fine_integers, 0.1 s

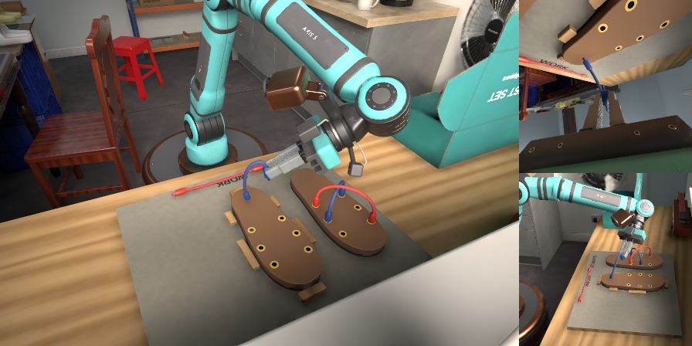R 781 60 156, -16 -83 -54, 98 -19 0, 12. Camera 1247 -94 533, -75 21 -62, 27 96 0
78075,5959,15564,17948,14725,-9810,1194

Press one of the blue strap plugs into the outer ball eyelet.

81753,4408,13575,17761,14423,-10103,20
